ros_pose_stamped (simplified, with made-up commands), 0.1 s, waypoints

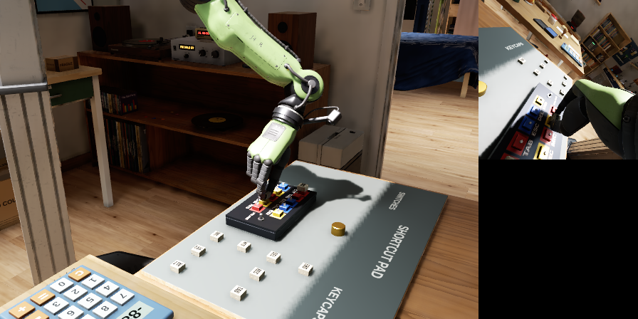R 300 -493 62, -10 10 -99, -89 -45 4, 5, tips 15 32 124, 15 60 125, 6 44 65, -10 42 57. Base. Camera -91 -1170 445, 41 83 -37, 90 -44 0
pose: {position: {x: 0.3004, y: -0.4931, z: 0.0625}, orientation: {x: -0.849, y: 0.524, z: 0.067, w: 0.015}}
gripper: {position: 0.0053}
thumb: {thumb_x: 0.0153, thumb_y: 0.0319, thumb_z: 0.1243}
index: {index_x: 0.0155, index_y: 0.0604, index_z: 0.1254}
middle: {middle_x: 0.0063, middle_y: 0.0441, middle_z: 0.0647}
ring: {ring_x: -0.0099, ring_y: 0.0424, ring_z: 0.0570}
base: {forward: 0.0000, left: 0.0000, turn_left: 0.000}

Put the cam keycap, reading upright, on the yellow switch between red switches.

pose: {position: {x: 0.2986, y: -0.4922, z: 0.0585}, orientation: {x: -0.850, y: 0.523, z: 0.067, w: 0.015}}
gripper: {position: 0.0000}
thumb: {thumb_x: 0.0160, thumb_y: 0.0404, thumb_z: 0.1220}
index: {index_x: 0.0163, index_y: 0.0519, index_z: 0.1229}
middle: {middle_x: 0.0062, middle_y: 0.0440, middle_z: 0.0654}
ring: {ring_x: -0.0098, ring_y: 0.0425, ring_z: 0.0569}
